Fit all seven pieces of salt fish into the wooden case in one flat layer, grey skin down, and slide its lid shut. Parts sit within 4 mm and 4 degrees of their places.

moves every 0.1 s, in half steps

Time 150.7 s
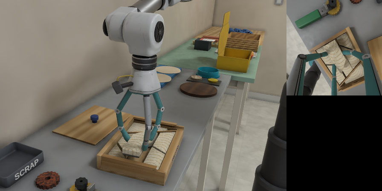C522 R502595414502600500480500598054t500469699i534519700m474515700e533496493

hold
hold
R503514496502500499500
R503530496504502500500
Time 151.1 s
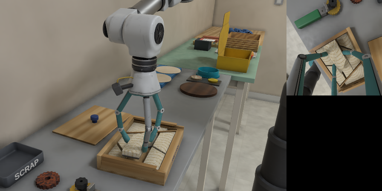C522 R502597414502600500480500598054t500469699i534519700m474515700e533496493

R503538496
R501534497
R501524497
R501514497
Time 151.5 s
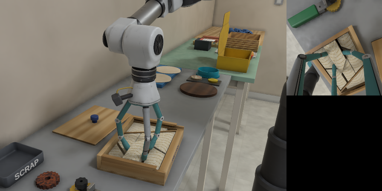C522 R502602414502600502481499598054t500469699i534519700m474515700e533499491

hold
R502502499
hold
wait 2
Rt500488500i504502500m490506500
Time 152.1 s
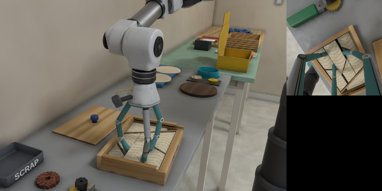C522 R502603414501600502481499598054t500469699i534519700m473515700e533500490

Rt500482499i505503500m485509499
Rt500481499i506504500m483510499
Rt500496500i503502500m494503500
R501500497t500507501i499500500m505497501
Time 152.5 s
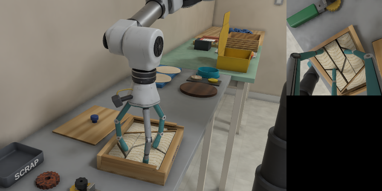C522 R502603414501600502481499598081t500453699i539523700m458524699e533500490

Rt500510501i497499500m509495501
Rt500507500m507496500
Ri499499500
hold
hold
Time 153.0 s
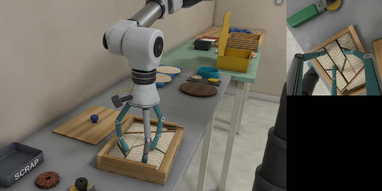C522 R502603414501600502481499598067t500462699i537521700m467519699e533500490

R502482499
R502468499
R502460499
R501464497
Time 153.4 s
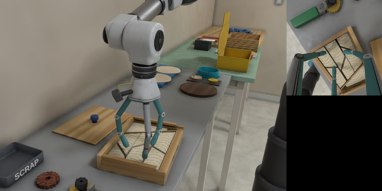C522 R502599414501600501481499598067t500462699i537521700m467519699e533498491

R501474497
R501482497
hold
hold
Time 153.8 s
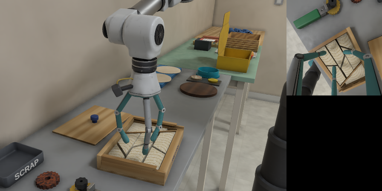C522 R502596414501600501481499598067t500462699i537521700m467519699e533496491

hold
hold
R491494514500494500500t500504500i495497500m504498500
R479492533500484500500i490494500
R458492567499470498500t500504500i495497500m504498500
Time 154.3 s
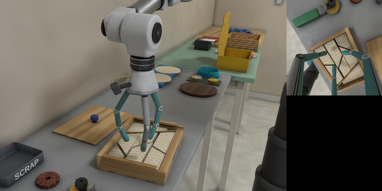C522 R500595417501600502476499597057t500465699i530517700m470517700e533496493

R439494596499456498500t500504500i495497500m503498500
R423496621497444499500t500504500i494497499m506496499
R415498636498436501500t500513497i482490495m517490495
R410500643498432501500t500503500i496498499m504498499
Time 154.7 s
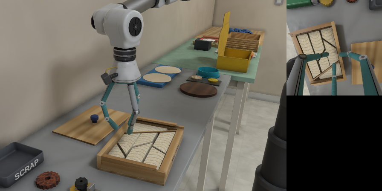C522 R488595436502600501448500585032t500475698i518511697m482510697e536495503

R409500646499430503500t500497501i505503501m495503501
R408500644499430503500m490506503
R408500640499432503500
R408500622499444503500
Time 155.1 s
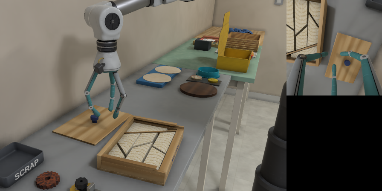C522 R472595460501600500420500560049t500469699i527515699m473516699e539496512

R413504597501460502500
R435512561501476502500
R460520532
R481518512
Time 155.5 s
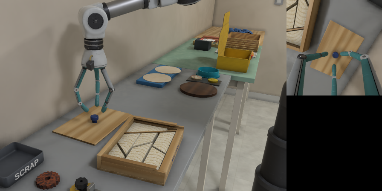C522 R462598470500600500412500548049t500469699i527516699m473516699e538499509

R493514504
hold
hold
hold
hold
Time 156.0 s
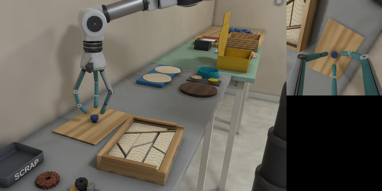C522 R461599470500600500412500548049t500469699i527516699m473516699e538501508

R501514497
R498528496
R498538496
R500536496
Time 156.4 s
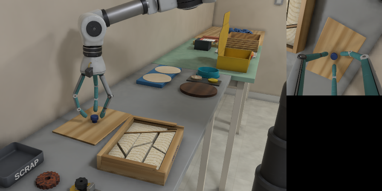C522 R461604470500600500412500548049t500469699i527516699m473516699e538503507

R501528497
R504516498
R502506499
hold
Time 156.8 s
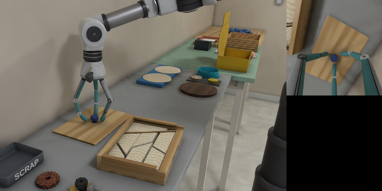C522 R461607470500600500412500548049t500469699i527516699m473516699e538505505

hold
hold
Rt500513500i488493500m510494500
Rt500516500i486492500m515492500
Ri487492500m514492500
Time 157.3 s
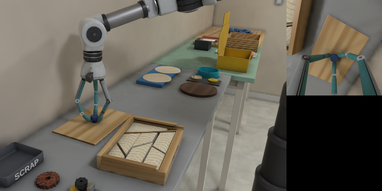C522 R461607470500600500412500548025t500481700i516510700m484510700e538505506

hold
Rt500507499i491494499m507495499
Rt500509499i486491498m511493498
Rt500512497i483489496m514492496
Rt500514496i480488494m518490494
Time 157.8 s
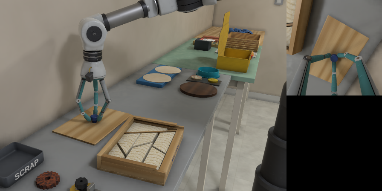C522 R461606470500600500412500548022t500482701i515508702m485508701e538505506

Rt500516494i478487491m521489491
Rt500518493m522488491
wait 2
R501482497t500502499i496497497m505498498
R503458496t500504499i493496495m508496496
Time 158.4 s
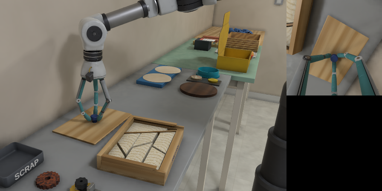C522 R461606470500600500412500548023t500482700i515509701m485509701e538505506

R510420493t500506499i492495495m511494495
R527394486t500509498i488493494m515492493
R568408465t500512497i484491493m518491492e514434558
R608440442500498500500t500514496i480490493m520489492e521444563
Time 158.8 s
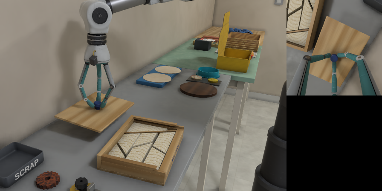C522 R466592467499600500412499548022t500482700i516508699m486509699e539496512

R638470422502496499500
R650484411502494499500
R651488404502494499500
R650490402500494500500
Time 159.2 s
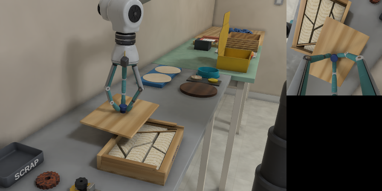C522 R490589454498600501411498545022t500482700i516508700m486509699e542490520

R649492401500494500500
R649492401500494500500
R649492401502492499500
R649492401502492499500
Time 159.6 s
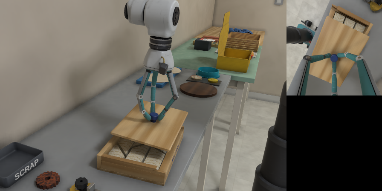C522 R514588438497600502409497542022t500482700i516508700m486509699e541488518

R649490401502492499500
R648492403e471498430
R648492403502494499500
R643498406502494499500
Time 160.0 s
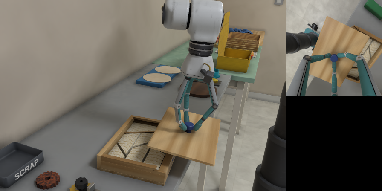C522 R537587423497600503408496538022t500482700i516508700m486509699e536487507

R619520421500494500500
R587544442
R551554467500498500500
R526548484
